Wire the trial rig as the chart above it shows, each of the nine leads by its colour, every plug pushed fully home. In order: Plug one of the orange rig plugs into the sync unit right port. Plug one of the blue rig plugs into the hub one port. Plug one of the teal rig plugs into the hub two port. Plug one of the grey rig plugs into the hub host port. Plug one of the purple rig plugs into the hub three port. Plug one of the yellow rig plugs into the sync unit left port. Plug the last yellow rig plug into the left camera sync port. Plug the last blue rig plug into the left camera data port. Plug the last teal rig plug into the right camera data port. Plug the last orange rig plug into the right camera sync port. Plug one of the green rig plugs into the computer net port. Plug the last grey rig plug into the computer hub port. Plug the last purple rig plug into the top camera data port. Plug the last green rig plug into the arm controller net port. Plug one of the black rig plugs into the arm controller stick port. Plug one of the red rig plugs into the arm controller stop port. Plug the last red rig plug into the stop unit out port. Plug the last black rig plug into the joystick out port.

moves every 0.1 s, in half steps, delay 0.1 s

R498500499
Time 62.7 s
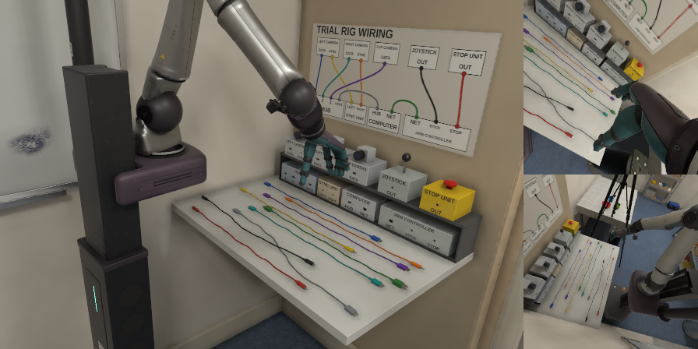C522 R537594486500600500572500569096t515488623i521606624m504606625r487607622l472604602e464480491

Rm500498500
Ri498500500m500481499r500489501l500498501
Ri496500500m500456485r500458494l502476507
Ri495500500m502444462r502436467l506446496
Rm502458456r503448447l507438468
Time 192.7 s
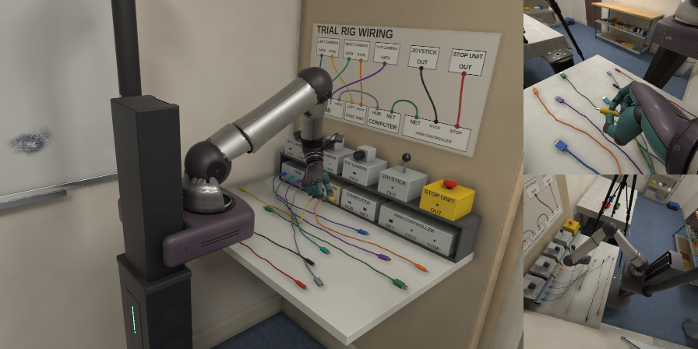C522 R557642553546586478456500410001t518535607i519555609m506546562r490543555l478542551e534545521

R459508561500448500500
R459508561500448500500
R459508561500448500500
R460508559500448500500
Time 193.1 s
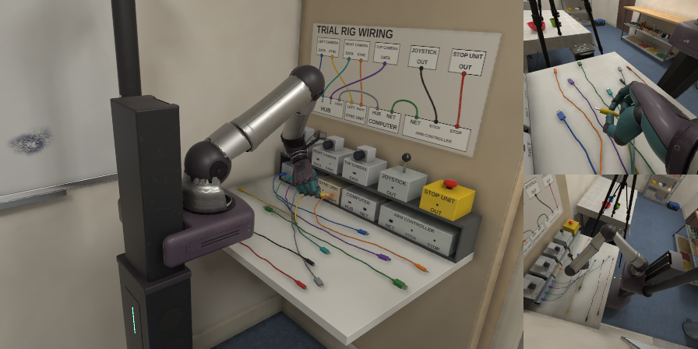C522 R551643563550586491484500401001t518535607i519555609m506546562r490543555l478542551e530545528

R460508559502448500500
R462508560502448500500
R462508560502450498500
R462508560500450498500
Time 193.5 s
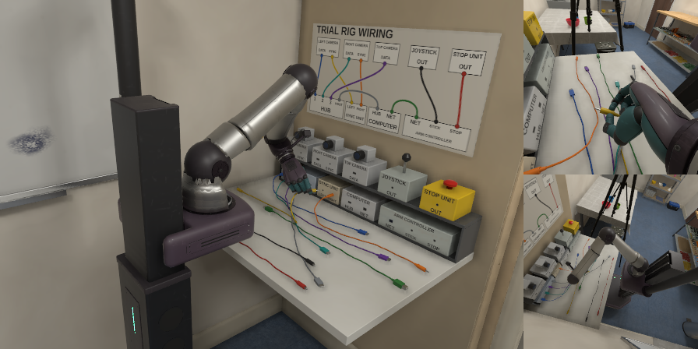C522 R544645574551586506512500401001t518535607i519555609m506546562r490543555l478542551e525544533

R462508560500450500500
R463508562500448500500
R467510565502448500500
R477514573502448500500
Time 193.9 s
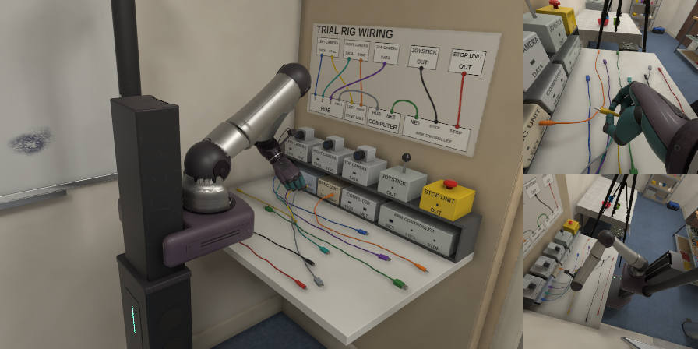C522 R539646585547586520539500408001t518535607i519555609m506546562r490543555l478542551e522545537

R492520580500450500500
R526532585500462500500
R559544585t502514492i503486491
R578554579t502517490i504484489
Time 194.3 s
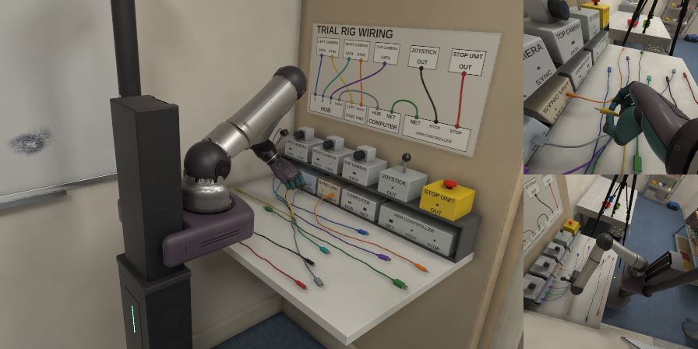C522 R538650598541586531561500421001t518535607i519555609m506546562r490543555l478542551e519547541

R580560569t502519488i504482487
R569556554t503521486i505480485
R557546542t503523484i505478483
R543536531t503524483i505477482
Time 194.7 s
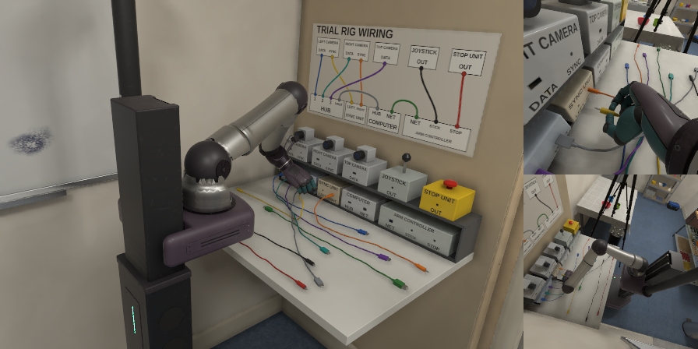C522 R550660609540586532563500422000t518535607i519555609m506546562r490543555l478542551e521558547

R531526520
R518516512t503523485i505478483
Rt502519488i504481486m500500499
R504502501t501515491i503485490r500501499l500501499
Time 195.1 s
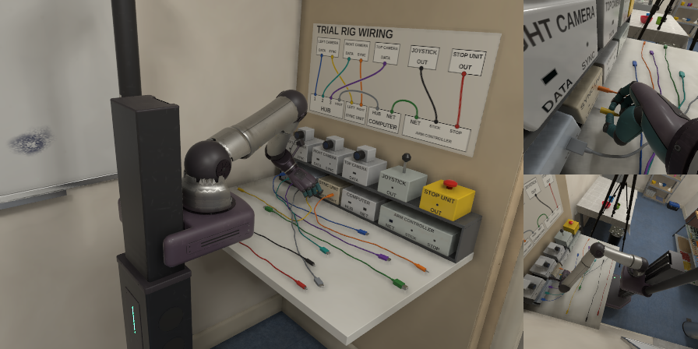C522 R555664613540586532562500422000t518535607i519555609m506546562r490543555l478542551e522565549

Rt501512493i503487492
hold
Rm500500501l500499501
hold
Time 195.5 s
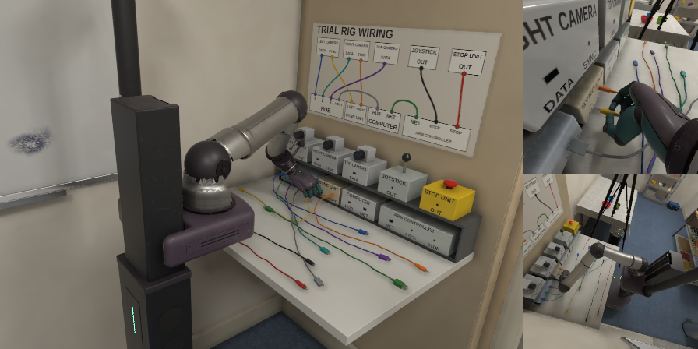C522 R556664613540586532563500422000t518535607i518555609m506546561r490544555l478543550e522566549

hold
Rt501513493r500500501
hold
hold
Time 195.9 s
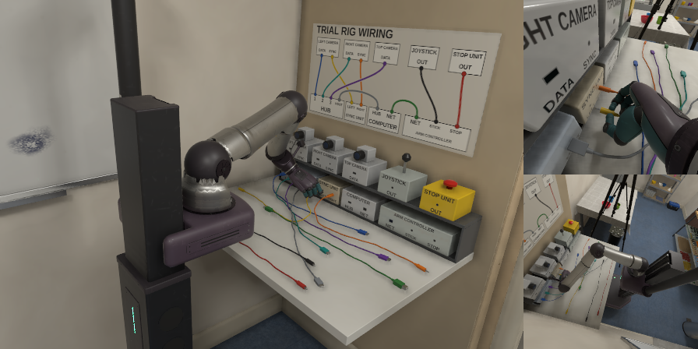C522 R556664613540586532563500422000t518535607i518555609m506546562r490544555l477542551e522566549

hold
R504496501495504507500
R508496502489508514500
R511496504489508514500
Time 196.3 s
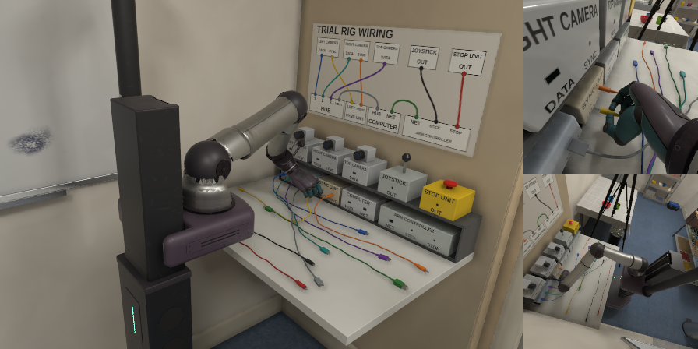C522 R556664613539587531562500421000t518535607i518555609m506546562r490544556l478542551e522566549

R509498504
R509498504
R507498504
R507498504
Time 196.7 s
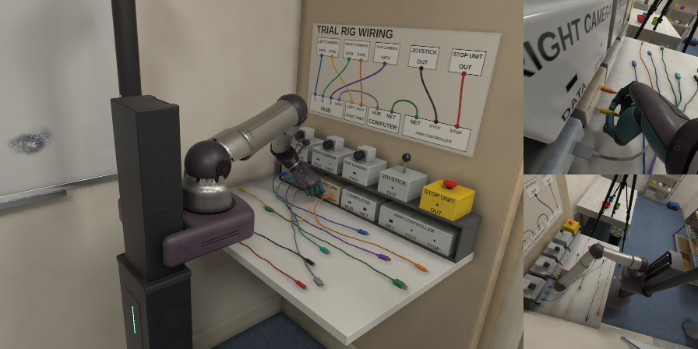C522 R557664614535590526560500420000t518535607i518555609m506546562r490544556l478542551e522568550

R506498503
hold
hold
R502498498
